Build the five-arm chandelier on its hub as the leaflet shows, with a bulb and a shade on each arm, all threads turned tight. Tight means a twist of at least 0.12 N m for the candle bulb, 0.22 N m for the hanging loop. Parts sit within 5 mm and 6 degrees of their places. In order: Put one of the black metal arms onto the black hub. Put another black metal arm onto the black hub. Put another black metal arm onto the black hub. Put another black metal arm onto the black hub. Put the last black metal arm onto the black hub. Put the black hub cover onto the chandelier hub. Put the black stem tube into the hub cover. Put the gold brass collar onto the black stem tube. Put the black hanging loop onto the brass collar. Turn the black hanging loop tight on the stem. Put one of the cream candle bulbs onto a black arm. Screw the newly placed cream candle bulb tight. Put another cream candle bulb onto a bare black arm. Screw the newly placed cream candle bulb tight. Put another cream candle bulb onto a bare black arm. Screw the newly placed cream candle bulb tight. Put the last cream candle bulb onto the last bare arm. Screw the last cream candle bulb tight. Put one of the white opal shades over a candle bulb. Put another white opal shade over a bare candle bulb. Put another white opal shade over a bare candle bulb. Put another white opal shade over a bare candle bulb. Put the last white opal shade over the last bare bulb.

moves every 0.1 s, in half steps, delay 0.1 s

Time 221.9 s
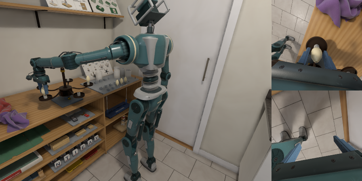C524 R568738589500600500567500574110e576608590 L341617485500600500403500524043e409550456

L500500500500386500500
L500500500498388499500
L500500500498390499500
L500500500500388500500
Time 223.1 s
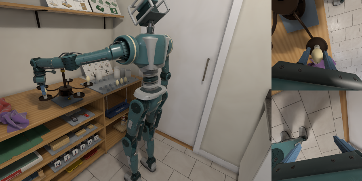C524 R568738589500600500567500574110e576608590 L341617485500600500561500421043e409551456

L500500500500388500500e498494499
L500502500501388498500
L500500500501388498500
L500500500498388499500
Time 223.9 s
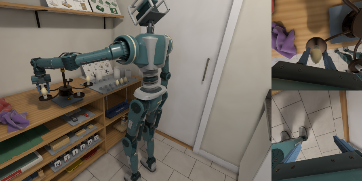C524 R568738589500600500567500574110e576608590 L341617485500600500576500566043e409551455

L500500500500474500500
hold
hold
L500500500500548500483
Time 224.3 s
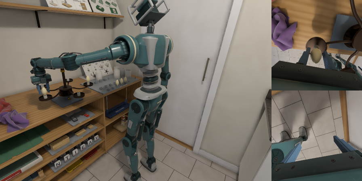C524 R568738589500600500567500574110e576608590 L341617485500600500567500574043e409551455

L500500500500592500500
L500500500500612500500
L501500503500612500500
L501500503502614501500
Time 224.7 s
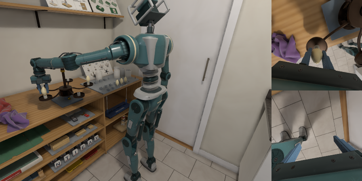C524 R568738589500600500567500574110e576608590 L341617485500600500600500510033e409551456

L499502502502614501500
L499502502502612501492
L502500501499612502500
L502500501499614502500
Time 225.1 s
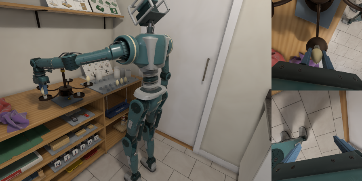C524 R568738589500600500567500574110e576608590 L341617485500600500574500433033e409551456

L500502500500612500500
L499502502500614500500
L499502502500614500500
L502502501499614502500
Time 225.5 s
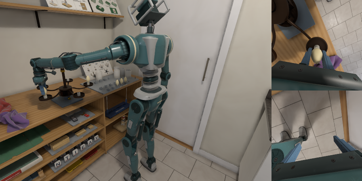C524 R568738589500600500567500574110e576608590 L341617485500600500501500400033e409551456

L502502501499612502500
L502502501499614502500
L499504502499614502500
L499504502499614502500
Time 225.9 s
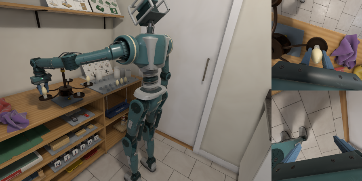C524 R568738589500600500567500574110e576608590 L341617485500600501428500431033e409551455

L501504503499612502500
L501502503499612502500
L501502503499614502500
L500502504499614502500
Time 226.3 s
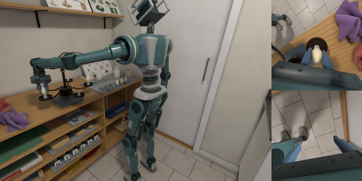C524 R568738589500600500567500574110e576608590 L341618485500600500400500506033e409551456

L500502504500614500500
L500502504500614500500
L501502503502612501500
L503502504502614501500
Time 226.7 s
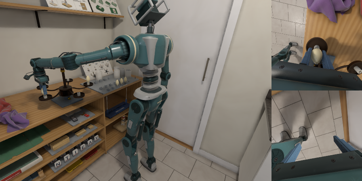C524 R568738589500600500567500574110e576608590 L341618485500600500436500577033e409551456

L503502504502614501500
L501502503500614500500
L501502503500598500510
L501502503500522500500e497494501
